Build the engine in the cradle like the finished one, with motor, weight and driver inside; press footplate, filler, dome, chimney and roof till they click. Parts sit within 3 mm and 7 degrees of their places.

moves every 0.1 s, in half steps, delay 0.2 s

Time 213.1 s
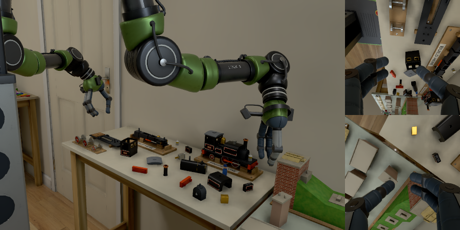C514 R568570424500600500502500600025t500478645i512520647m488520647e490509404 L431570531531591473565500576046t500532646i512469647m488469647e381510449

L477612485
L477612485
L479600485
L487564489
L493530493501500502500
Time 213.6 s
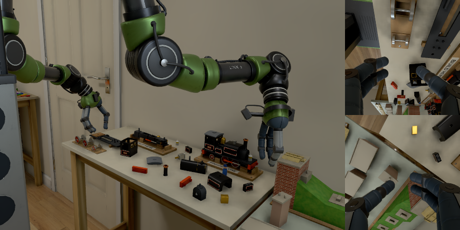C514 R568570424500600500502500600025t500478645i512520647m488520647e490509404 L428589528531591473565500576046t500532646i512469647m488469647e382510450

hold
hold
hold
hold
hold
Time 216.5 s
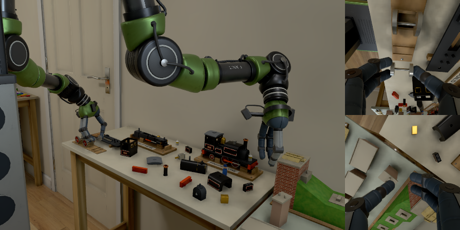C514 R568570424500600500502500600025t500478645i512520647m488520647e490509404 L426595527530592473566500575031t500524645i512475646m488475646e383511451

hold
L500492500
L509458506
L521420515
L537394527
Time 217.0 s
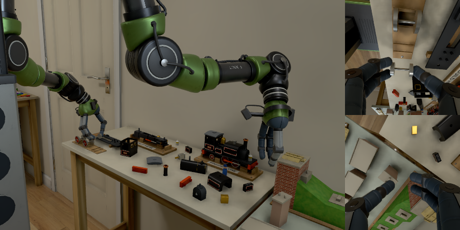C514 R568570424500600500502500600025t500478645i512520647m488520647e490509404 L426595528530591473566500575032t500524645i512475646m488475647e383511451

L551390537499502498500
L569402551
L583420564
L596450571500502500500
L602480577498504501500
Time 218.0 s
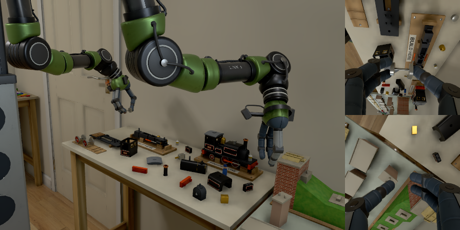C514 R568570424500600500502500600025t500478645i512520647m488520647e490509404 L457573550529591471568502573031t500524645i512475646m488475646e391511477

L534596527
L517566513t500491498
L505532504
hold
Lt500494499i500505499m500505499
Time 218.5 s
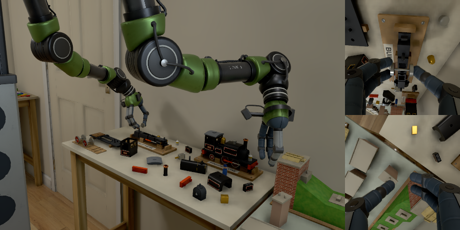C514 R568570424500600500502500600025t500478645i512520647m488520647e490509404 L469593559529591471569501572031t500524645i512475646m488476646e401507493

hold
L497500500
L497506500
L497512500
L498516497
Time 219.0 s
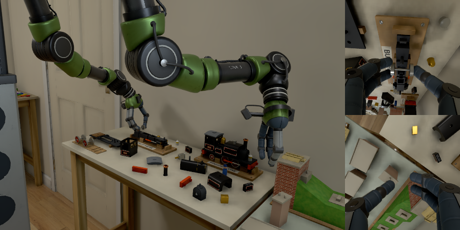C514 R568570424500600500502500600025t500478645i512520647m488520647e490509404 L468594559529591471569501572032t500524645i512475646m488476646e401506494

L498520497
L499520498
L499520498
L499512498
hold
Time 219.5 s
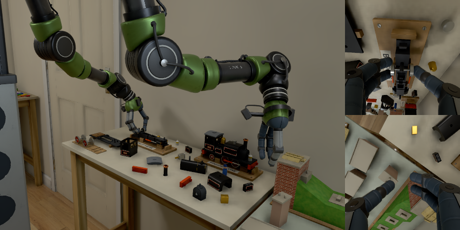C514 R568570424500600500502500600025t500478645i512520647m488520647e490509404 L468598559529591471569501572032t500524645i512475646m488476646e402506496

hold
hold
L499508498
L499518498
L499524498
L497524500t500495499i500504499m500504499
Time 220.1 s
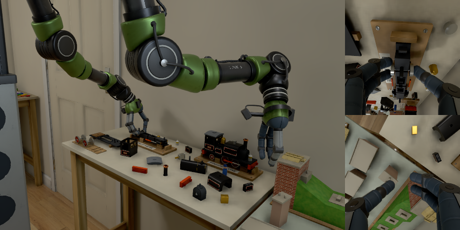C514 R568570424500600500502500600025t500478645i512520647m488520647e490509404 L468600559529591472569501572032t500524645i512475646m488476646e403505498

Lt500498500i500501500m500501500
Lt500501500i500499500m500499500
Lt500502500i500498500m500498500
L498494497t500503500i500497500m500497500
L495470496t500504500i500496500m500496500
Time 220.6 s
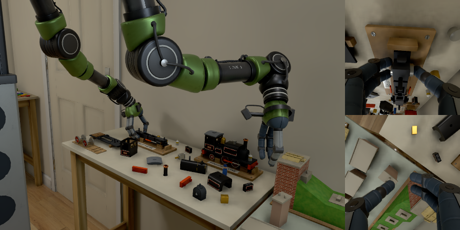C514 R568570424500600500502500600025t500478645i512520647m488520647e490509404 L468604559529591471569501572033t500525646i512475646m488475646e405504500

L488442494t500504500i500497500m500497500
L465420486500498500500
L437412474t500502500m500499500
L410420464
L394436458499498498500
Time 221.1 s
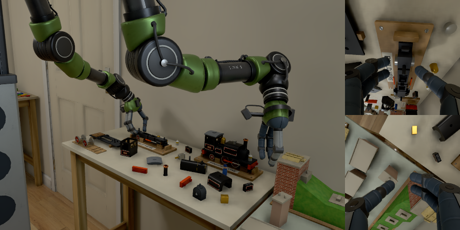C514 R568570424500600500502500600025t500478645i512520647m488520647e490509404 L466596558529591472569501572042t500530646i512471646m488471646e400507493

L382458457499496498500
L378476455
L378494455
L378510455500498500500
L381528455
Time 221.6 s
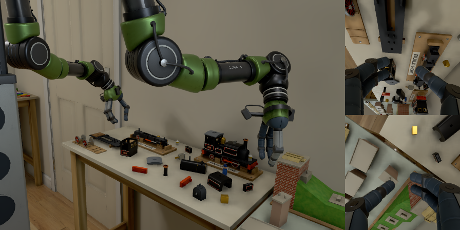C514 R568570424500600500502500600025t500478645i512520647m488520647e490509404 L441583549530591473567500574043t500531646i512471646m488471646e386512469

L387544456500498500500
L404556463500498500500
L427560471
L456544483
hold
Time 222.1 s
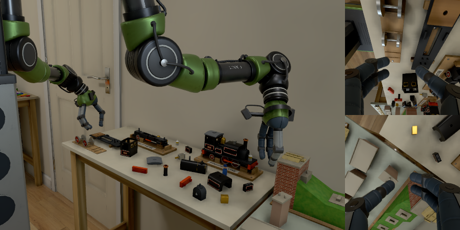C514 R568570424500600500502500600025t500478645i512520647m488520647e490509404 L417591540532591473566499575043t500531646i512471646m488470646e386512460

hold
hold
hold
L499520498
L500538500500500503500
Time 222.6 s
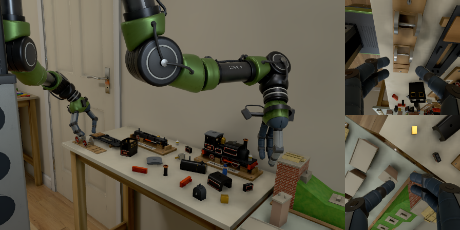C514 R568570424500600500502500600025t500478645i512520647m488520647e490509404 L413595538531591473566500575043t500531646i512471646m488470646e386512460

L500546500
L500538500t500495500i500504500m500504500
L497526500
Lt500495500i500505500m500505500
L499504498t500495500i500504500m500504500
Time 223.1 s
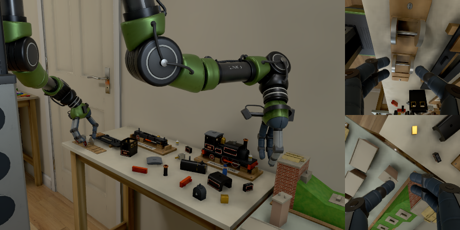C514 R568570424500600500502500600025t500478645i512520647m488520647e490509404 L414603539530591473566501575040t500529646i512472646m488472646e386512463

L499498498t500498499i500501500m500501500
L499488498t500494498i500503499m500503499
L499472498t500491497i500506498m500507498
L499446498t500490497i500508498m500508498
L499430498t500490497i500508498m500508498
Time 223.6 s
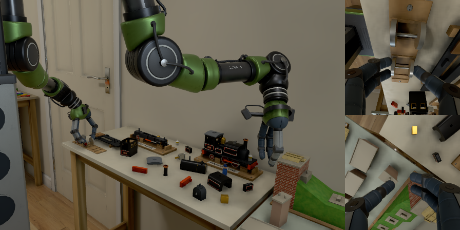C514 R568570424500600500502500600025t500478645i512520647m488520647e490509404 L413602539530592473566501575032t500524645i512475646m488475646e386512463

L499442498i500508498m500508498
hold
hold
hold
hold
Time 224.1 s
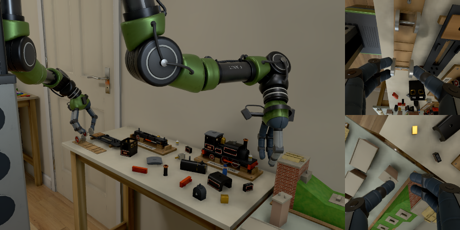C514 R568570424500600500502500600025t500478645i512520647m488520647e490509404 L413592538530592473566501575031t500524645i512475646m488475646e386512459

L536484506
L575472512
L609468518
L624474519499500498500
L631482521499500498500
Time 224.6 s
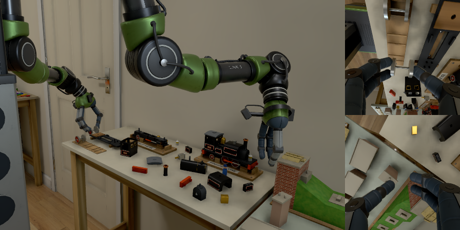C514 R568570424500600500502500600025t500478645i512520647m488520647e490509404 L421590540530592473566501575031t500524645i512475646m488475646e385512460

L634490522
L632496523500500500500
L632500523498500501500
L632504523
L631510521499502498500
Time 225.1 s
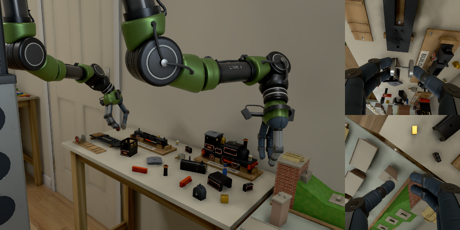C514 R568570424500600500502500600025t500478645i512520647m488520647e490509404 L453587545529592472566502575031t500524645i512475646m488475646e389512473

L619516518
L599520515
L561514510
L528506505
hold
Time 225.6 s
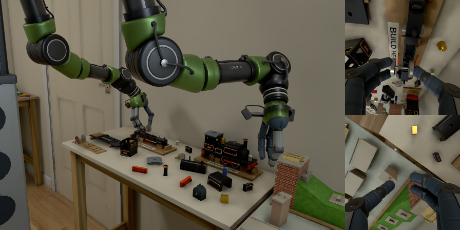C514 R568570424500600500502500600025t500478645i512520647m488520647e490509404 L478591549529591471567503574031t500524645i512475646m488475646e401508488

hold
hold
L497504500
L497512500
L497522500500500503500
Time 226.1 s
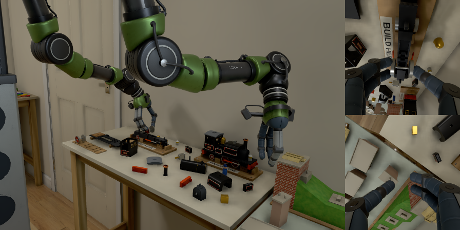C514 R568570424500600500502500600025t500478645i512520647m488520647e490509404 L479591550529591471567502574031t500524645i512475646m488475646e402508488

L497530500
L499528498
L499522498
L498512497
hold
